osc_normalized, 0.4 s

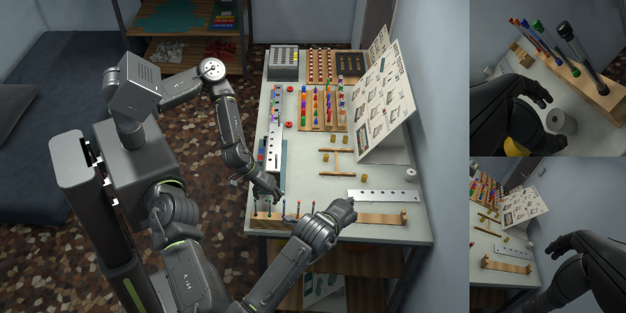R 442 -373 291, 31 14 -94, 85 40 34, 71, tips 13 -3 105, 20 81 105, 5 81 106, -8 34 56, -18 33 50. L 399 -62 49, 0 0 -100, -74 67 0, 47, tips 12 -10 104, 20 -69 105, 5 -69 105, -8 -34 56, -18 -33 50. Base. Camera 3 -847 1190, 25 64 -72, 90 -43 -7

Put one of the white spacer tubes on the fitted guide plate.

[0.000, 0.000, 0.000, 0.000, 0.000, 0.000, -0.78, 0.000, 0.000, 0.000, 0.000, 0.000, 0.000, 0.000, 0.000, 0.000, 0.000, 0.000, 0.000, 0.000, 0.000, 0.000, 0.003, -0.002, -0.069, 0.000, 0.000, 0.000, 0.71, -0.001, -0.079, 0.000, 0.000, 0.082, 0.000, 0.000, 0.084, 0.000, 0.000, 0.000, 0.000, 0.000, 0.000, 0.000, 0.000, 0.000, 0.000]
